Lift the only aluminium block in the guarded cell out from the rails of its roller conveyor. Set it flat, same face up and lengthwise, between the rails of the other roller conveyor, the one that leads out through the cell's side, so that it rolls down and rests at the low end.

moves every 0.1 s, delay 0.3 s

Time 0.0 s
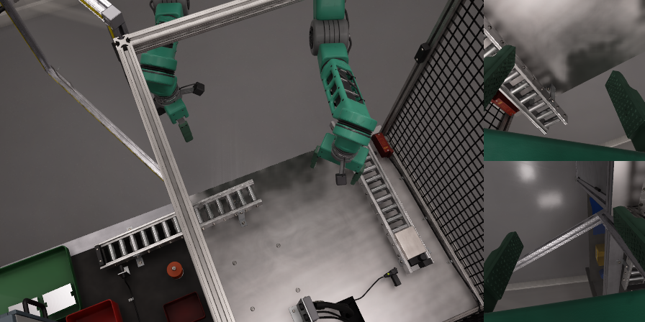C566 R451794409508600498550494413104e443768498 L556801375497600499409497541104e554770465

hold
R500500500499486500500 L499500511499500500500
R500500500497463501500 L499500528498500500500
R500500501496451501500 L498501541498500500500
R500500501497453501500 L499501542498500500500
R500500499497458501500 L498500539498500500500
R500500500497456501500 L499500542498500500500
R500500500496450501500 L498501549498500500500
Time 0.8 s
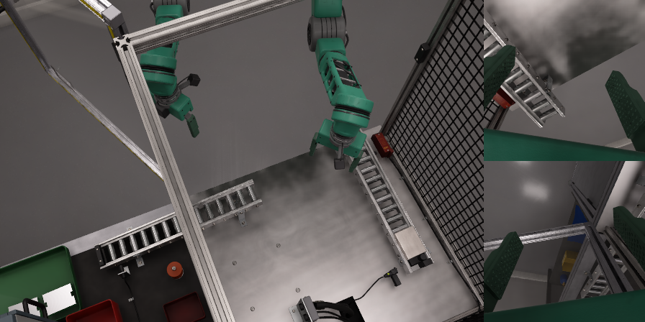C566 R451794410508600498584492447104e443770497 L555801386497600496409499541104e554776473

R500500501495445501500 L498501554497500500500
R500500500495442501500 L498500556497500500500
R500500500495441502500 L498500556497500500500
R500500500495440502500 L498500558497500500500
R500500500495440502500 L498501554498500500500
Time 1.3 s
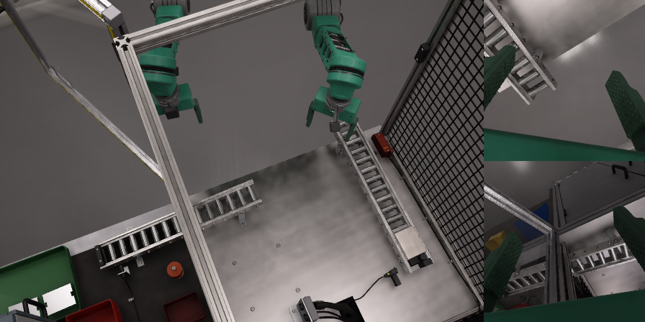C566 R451794410508600498596493528104e443770497 L554801410497599490409501541104e553782497

R500500500495440501500 L498501546498500500500
R500500499497453501500 L499501531
R500500499498475501500 L499501516
hold
R500500500500499500500
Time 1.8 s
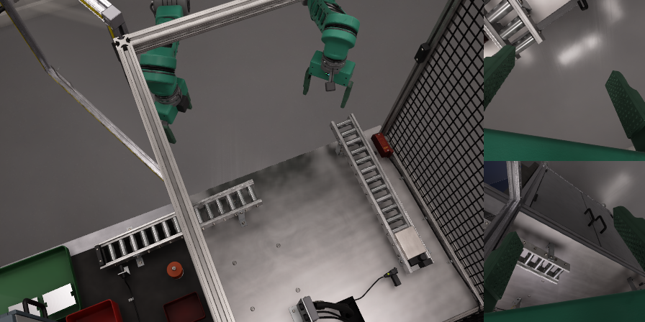C566 R451794409508600498525500597104e443770497 L553800435497599484409504541104e552786524

hold
L500500500
B500500501
B501501507
B502503520
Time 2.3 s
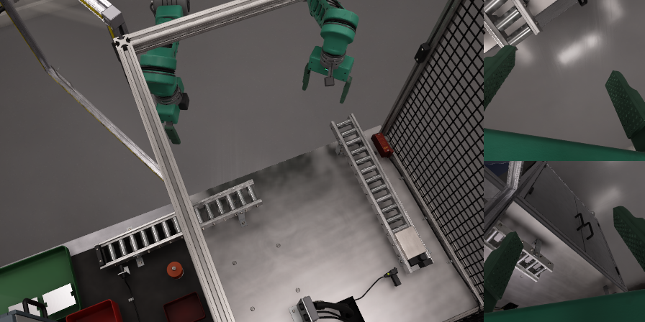C566 R451794409508600498511501599104e443769497 L553801438497599485409504541104e552786529

B503505535
B504507549
R500500500 B505509560
B505510568
B506511573
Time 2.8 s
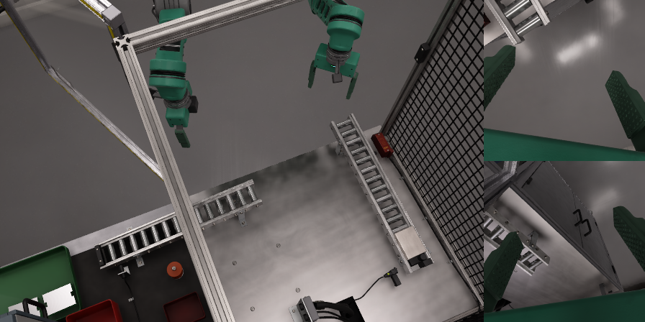C566 R459794406508600499505501600104e444769494 L559801441498599485406504534104e551786531

B506512576
B506511575
B505510571
B505509564
B504508554
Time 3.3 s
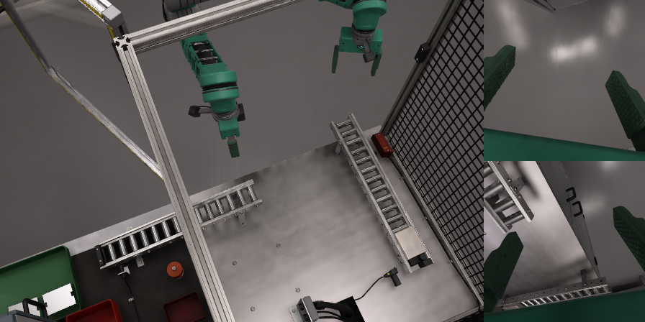C566 R491794399507600501479501598104e453769481 L578800459502599485400503509104e548786543

B504506542
B503504528
B501502513
hold
hold
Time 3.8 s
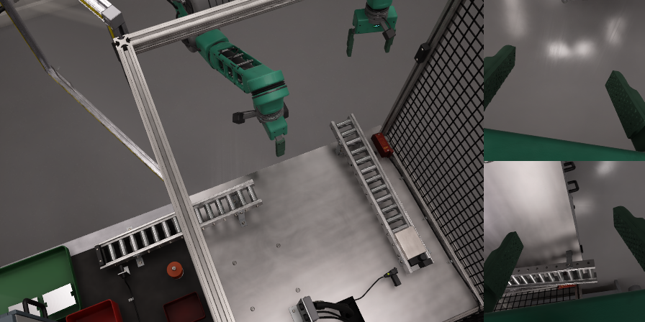C566 R516795400507600503460501591104e463769471 L589800476505599485401503489104e542786553

hold
hold
hold
R514504490496493502500
R528508480491487504500
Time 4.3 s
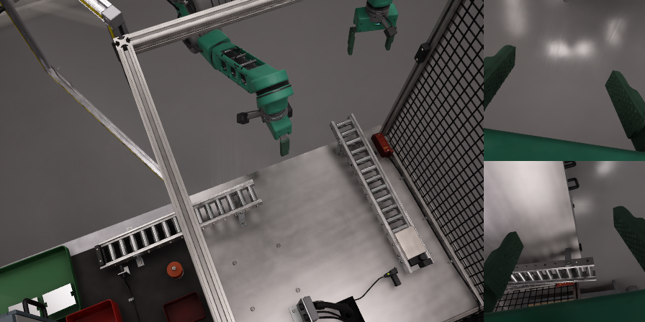C566 R517794400507600502459501591104e465769470 L590800477505599486401504488104e541786554

R538510474488483504500e514519469
R537510474488483504500e516514474
R536510475488483504500e517512476 Le500500499
R538509474488483504500
R538508474488483504500
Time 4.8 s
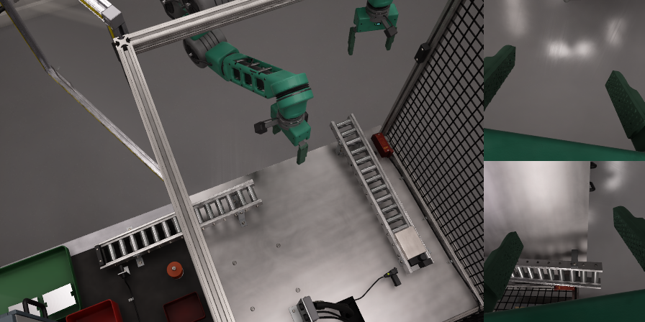C566 R528797392503600492443508582104e468775462 L590800477505599486401504488104e541786554

R538509474488483504500
R537509474488483504500
R537509475488483504500
R537509475487483504500
R538509475487482504500
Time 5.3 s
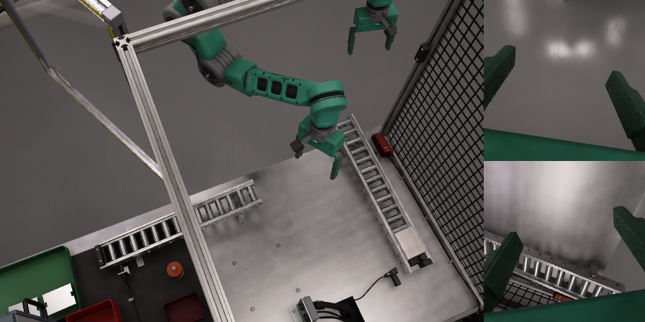C566 R546802379500596473421517559104e478782451 L590800477505599486401504488104e541786554

R538509475488482504500
R537509476488483504500
R536509476488483504500
R536509477487483504497
R538509476487483504500
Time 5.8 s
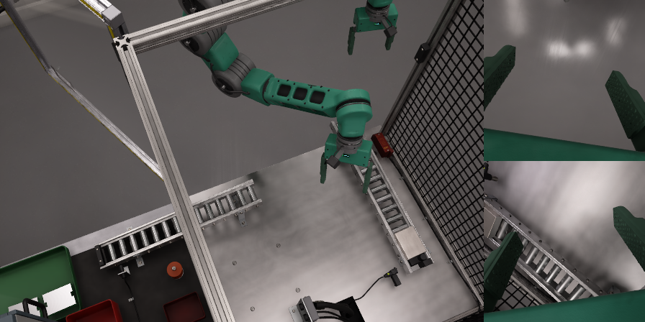C566 R565807367504589455406519529104e488785445 L590800477505599486401504488104e541786554

R540510475488483504491
R542511474488482504500
R542511473488482504494
R542512475488482504500
R542512475488483504494
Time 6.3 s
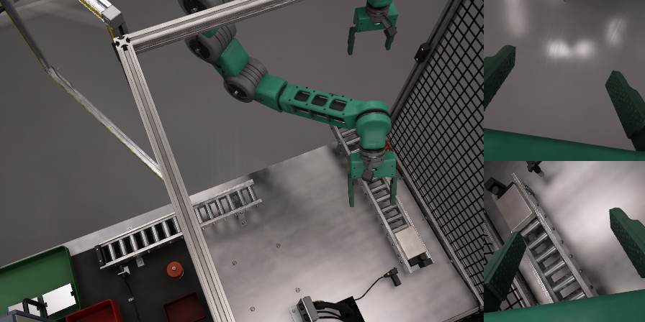C566 R584811355513579440401514498095e497786440 L590801477505599486401504488104e541786554

R542512476488483504500
R538511478488483503500
R524507486492489502500
R509504494
hold
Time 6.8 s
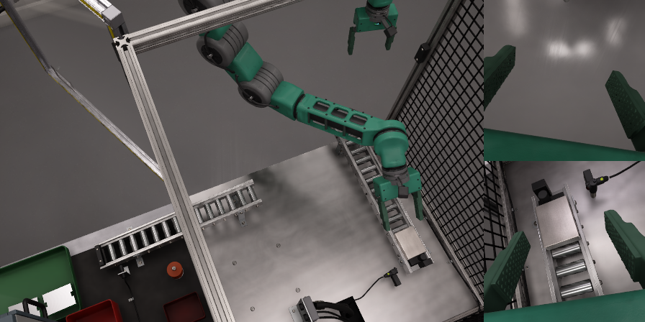C566 R606817342526568431406503467084e507783435 L590800477505599486401504488104e541786554

hold
hold
hold
hold
hold
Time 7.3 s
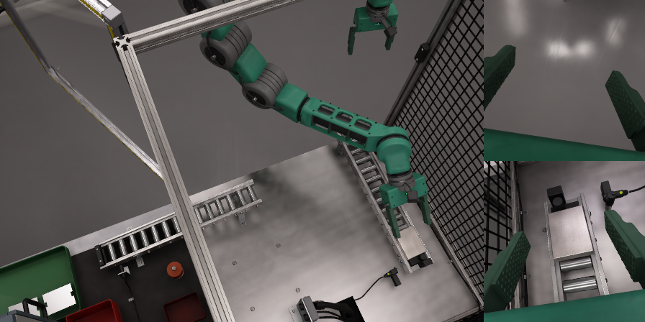C566 R610818340530564430408500460084e510782433 L590801477505599486401504488104e541786554

R499500500500499500500
hold
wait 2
R504510493500501500492
R507521488500501500485
R508526485
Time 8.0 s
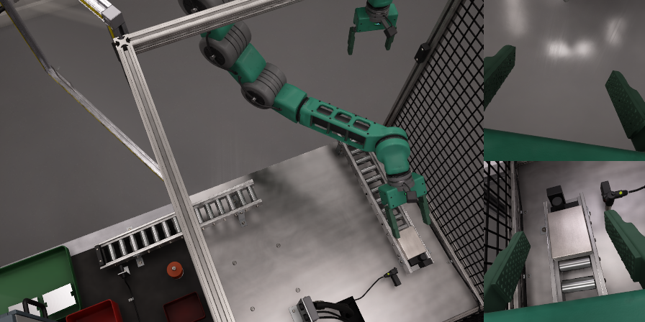C566 R610818340531564430409500460084e509782433 L590801477505599486401504488104e541786554

R507524486500500499484
R505521489
R503518493
R502514496
R501511498
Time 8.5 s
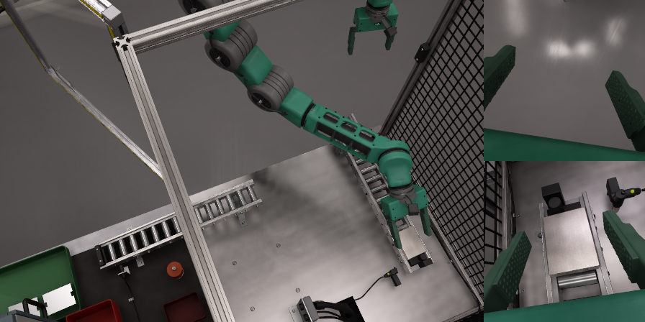C566 R613829334530564430408500461078e513780429 L590800477505599486401504488104e541786554

R500507499
hold
hold
R500499500500500500476
hold
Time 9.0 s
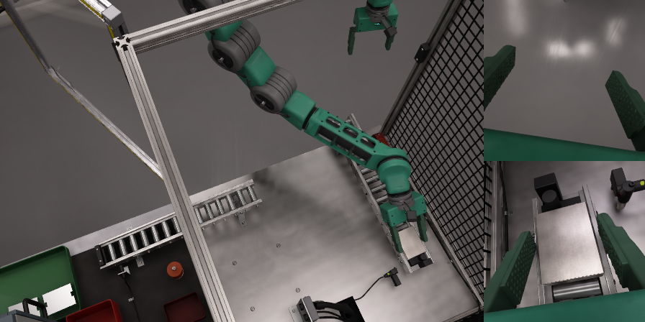C566 R613834332531564430408501460068e516779427 L590800477505599486401504488104e541786554

hold
hold
hold
hold
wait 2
R500499500
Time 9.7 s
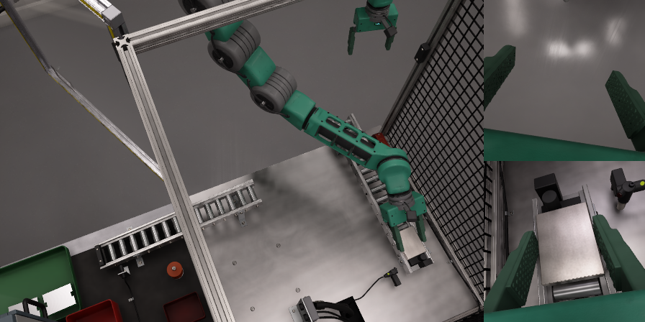C566 R613834332531564430408501460060e515779427 L590801477505599486401504488104e541786554

R500492500
R500483501
R499476501
R497475502
R491475504
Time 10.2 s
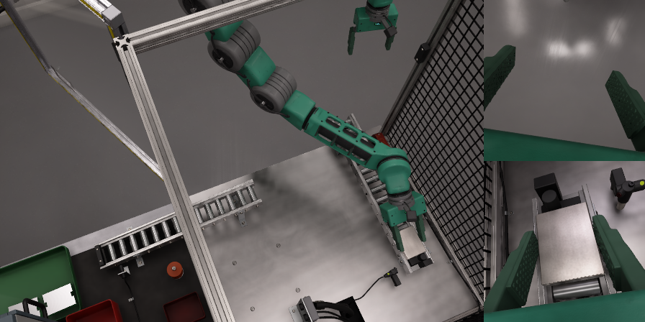C566 R613834333530565430408500461059e515779428 L590801477505599486401504488104e541786554

R486476505
R488484503
hold
hold
hold
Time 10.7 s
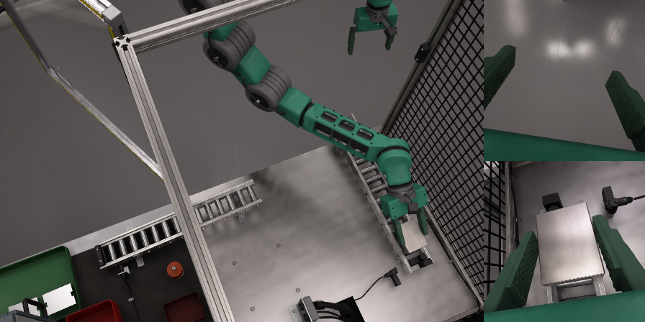C566 R610822334531564430408501460059e511780430 L590800477505599486401503488104e541786554

R500499500
R489498502499504500500
R471497505499512499500
R455497509500518499500
R448497510500520499500
